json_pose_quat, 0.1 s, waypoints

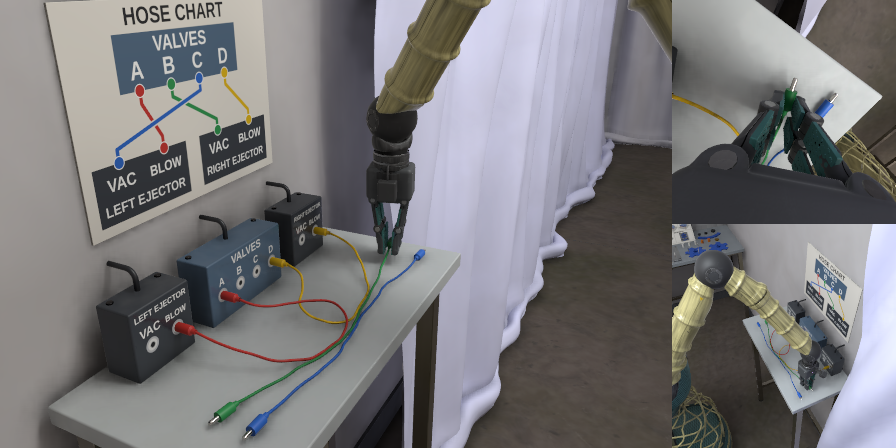R 645 -400 937, 0 0 -100, -98 -19 0, 12. Camera 305 540 1384, 40 -83 -38, -91 -42 -2
{"arm": {"position": [0.645, -0.400, 0.937], "rotation": [0.001, -0.772, 0.636, 0.000], "gripper": 0.012}}

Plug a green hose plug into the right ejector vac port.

{"arm": {"position": [0.656, -0.389, 0.977], "rotation": [0.002, -0.844, 0.537, -0.001], "gripper": 0.000}}
